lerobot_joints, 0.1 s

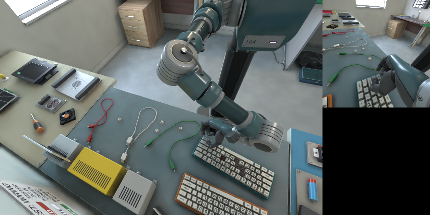R joints 92 20 -117 93 -83 110 52, 458 -148 56, 25 -45 -86, -86 -51 2, 11, tips 17 29 106, 17 65 108, 6 44 75, -10 40 66, -22 39 59. Torso joints 659. Base. Camera 727 -189 629, -55 -23 -80, -24 96 -12
{"j1.pos": 91.6, "j2.pos": 19.5, "j3.pos": -117.3, "j4.pos": 92.8, "j5.pos": -83.4, "j6.pos": 110.5, "j7.pos": 52.1, "grip.pos": 11, "thumb_x.pos": 17.3, "thumb_y.pos": 28.5, "thumb_z.pos": 106.3, "index_x.pos": 17.5, "index_y.pos": 64.9, "index_z.pos": 107.8, "middle_x.pos": 6.3, "middle_y.pos": 43.9, "middle_z.pos": 74.6, "ring_x.pos": -10.0, "ring_y.pos": 39.8, "ring_z.pos": 65.7, "little_x.pos": -21.6, "little_y.pos": 39.1, "little_z.pos": 59.3, "t1.pos": 659.2, "forward.pos": 0.0, "left.pos": 0.0, "turn_left.pos": 0.0}

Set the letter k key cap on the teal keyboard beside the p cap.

{"j1.pos": 91.0, "j2.pos": 29.0, "j3.pos": -117.4, "j4.pos": 97.6, "j5.pos": -79.9, "j6.pos": 108.4, "j7.pos": 59.9, "grip.pos": 12, "thumb_x.pos": 17.3, "thumb_y.pos": 28.7, "thumb_z.pos": 106.2, "index_x.pos": 17.4, "index_y.pos": 65.2, "index_z.pos": 107.5, "middle_x.pos": 6.3, "middle_y.pos": 43.9, "middle_z.pos": 74.7, "ring_x.pos": -10.1, "ring_y.pos": 39.9, "ring_z.pos": 65.3, "little_x.pos": -21.1, "little_y.pos": 39.2, "little_z.pos": 59.0, "t1.pos": 659.0, "forward.pos": 0.0, "left.pos": 0.0, "turn_left.pos": 0.0}
